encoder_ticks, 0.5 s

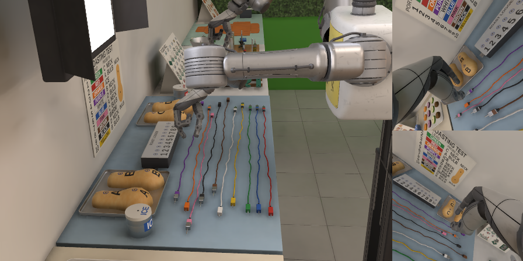R joints 6 133 -24 134 76 -23 59, 497 -459 347, 0 0 -100, 100 0 0, 12, tips 15 31 134, 16 70 135, 7 47 80, -11 44 72. L joints 88 31 -95 118 56 -97 101, 564 25 183, -9 37 -93, -100 -1 10, 12, tips 15 -31 134, 16 -71 135, 7 -47 80, -11 -44 71. Torso joints 808. Base. Camera 359 1365 801, 12 -90 -41, -99 -11 -5
2117,3565,1779,3573,2912,1791,2717,12,15,31,134,16,70,135,7,47,80,-11,44,72,3053,2402,971,3396,2685,941,3199,12,15,-31,134,16,-71,135,7,-47,80,-11,-44,71,808,0,0,2048

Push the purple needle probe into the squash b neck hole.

2119,3568,1779,3573,2918,1792,2714,12,15,31,134,16,70,135,7,47,79,-11,44,72,3110,2260,680,3246,2703,920,3165,12,15,-31,134,17,-71,135,7,-47,81,-11,-43,71,807,0,0,2048
